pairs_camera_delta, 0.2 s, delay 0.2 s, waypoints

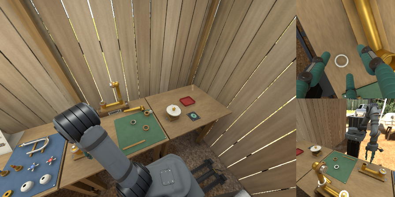R -357 359 667, -11 73 68, -69 -55 47, 63. Base. Camera 810, 0 -75 -66

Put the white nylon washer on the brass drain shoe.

position x=+26 y=+29 z=+19 rotation rx=-1.0 ry=-2.0 rz=-9.1 | base forward=+0 left=+0 turn_left=+0.0
